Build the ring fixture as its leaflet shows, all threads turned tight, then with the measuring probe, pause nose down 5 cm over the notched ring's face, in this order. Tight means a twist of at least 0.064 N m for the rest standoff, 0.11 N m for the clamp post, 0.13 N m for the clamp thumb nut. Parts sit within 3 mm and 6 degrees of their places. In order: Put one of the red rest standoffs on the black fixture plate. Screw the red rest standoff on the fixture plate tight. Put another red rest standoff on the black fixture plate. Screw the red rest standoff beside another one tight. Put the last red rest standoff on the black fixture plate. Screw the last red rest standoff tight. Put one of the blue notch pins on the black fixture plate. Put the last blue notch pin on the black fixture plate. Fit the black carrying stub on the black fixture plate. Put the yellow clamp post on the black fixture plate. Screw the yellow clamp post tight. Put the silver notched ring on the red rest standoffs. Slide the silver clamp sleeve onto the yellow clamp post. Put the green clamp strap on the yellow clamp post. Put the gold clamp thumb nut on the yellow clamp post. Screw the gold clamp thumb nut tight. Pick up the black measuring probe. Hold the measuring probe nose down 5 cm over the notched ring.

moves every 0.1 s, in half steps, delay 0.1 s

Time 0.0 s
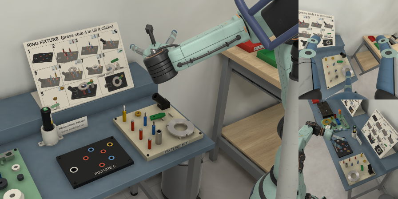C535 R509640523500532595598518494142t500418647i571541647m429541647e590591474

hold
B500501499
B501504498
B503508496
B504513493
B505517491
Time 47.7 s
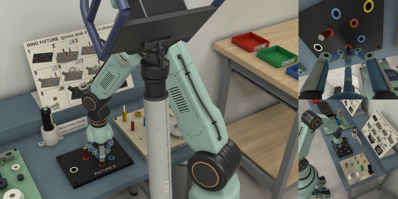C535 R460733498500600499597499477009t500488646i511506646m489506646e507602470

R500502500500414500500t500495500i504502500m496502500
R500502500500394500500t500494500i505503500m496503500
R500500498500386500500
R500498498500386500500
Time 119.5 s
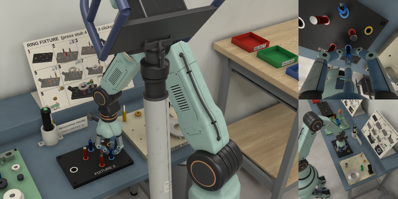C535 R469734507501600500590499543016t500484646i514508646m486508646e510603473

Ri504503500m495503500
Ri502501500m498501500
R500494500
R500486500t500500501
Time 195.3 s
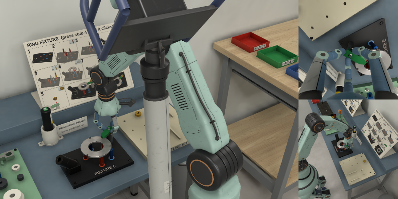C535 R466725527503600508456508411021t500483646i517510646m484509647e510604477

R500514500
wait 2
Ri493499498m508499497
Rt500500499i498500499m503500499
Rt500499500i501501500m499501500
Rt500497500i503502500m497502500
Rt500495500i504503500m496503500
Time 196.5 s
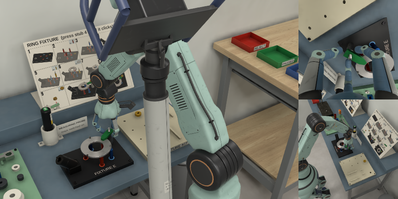C535 R466727527503600508456508411040t500473646i525514647m476514647e510605478

hold
R500498500
R500488500
R503476505
R516468527506498503500
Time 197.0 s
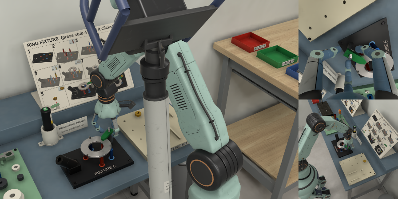C535 R466725528503600508456508411042t500471647i525515647m475515647e511604477

R533468553511498508500
R548478576514498512500
R556492589516498514500
R557500593513498510500
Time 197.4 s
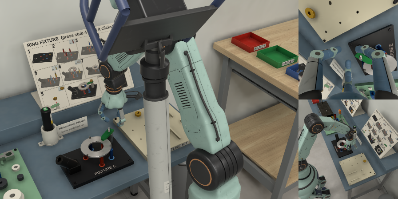C535 R474719541495599516457513411042t500471647i525515647m475514647e518602478

R555506593505498505500
R555514595492498499500
R553524593483500491500
R545538581477500489500
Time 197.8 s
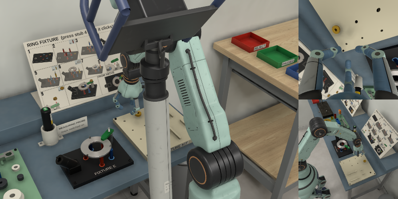C535 R486721561493599515458510410042t500471647i525515647m475514647e520609491

R533548561477498489500
R519544535485498492500
R506532513493500495500
R502516502
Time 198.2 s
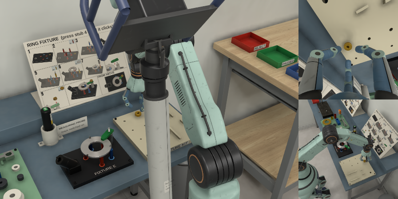C535 R493730572500600500459500409042t500471647i525515647m475514647e518621504

hold
hold
hold
hold
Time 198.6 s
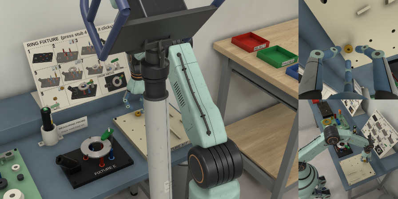C535 R493732572501600500459500409042t500471647i525515647m475514647e518622504

R498508500
R498516500
R498526498
R500530498
R500526500
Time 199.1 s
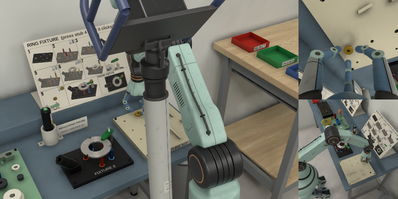C535 R493736572501600500459500409042t500471647i525515647m475514647e518624505

R500516500
R500508500
hold
hold
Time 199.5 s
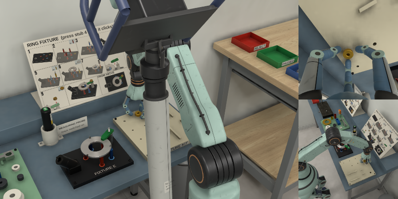C535 R493739572501600500459500409042t500471647i525515647m475514647e517625506

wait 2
Rt500505500i495497500m504498500
hold
Rt500506500i495497500m504498500
Rt500505500i495497500m504498500
Rt500505500i495497500m504498500
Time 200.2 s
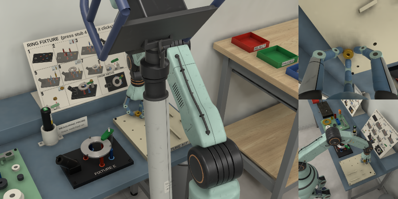C535 R493739572501600500459500409032t500477647i520512647m478512647e517625506

Rt500505500i495497500m504498500
Rt500501500i499499500m504497500
Rm502499500
Rt500506497i492495496m506496497
R500502500t500511495i487492493m511494494
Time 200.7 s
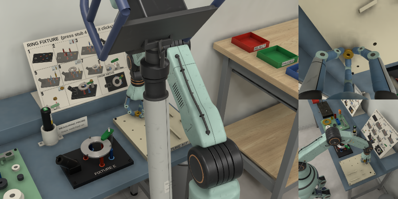C535 R493739572501600500459500409026t500479647i518510648m482511647e517625506

R500496500t500511495i486492493
R500486500m511494495
R498468498500494500500t500510496
R495448491500484500500
